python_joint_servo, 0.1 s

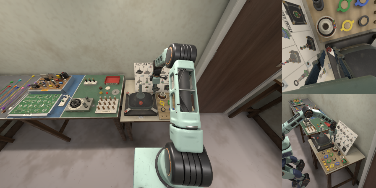R joints 3 55 7 77 -7 49 -86, 628 9 86, 0 0 -100, -100 -2 0, 33. Torso joints 328. Base. Camera -2 135 753, 66 0 -75, 0 -100 0
arm.servo_j([0.058, 0.962, 0.117, 1.340, -0.125, 0.847, -1.497])
arm.gripper.move(0.033)
torso.move(0.328)
base.move(0.000, 0.000, 0.000)

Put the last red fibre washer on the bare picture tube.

arm.servo_j([0.076, 0.899, 0.121, 1.395, -0.122, 0.855, -1.502])
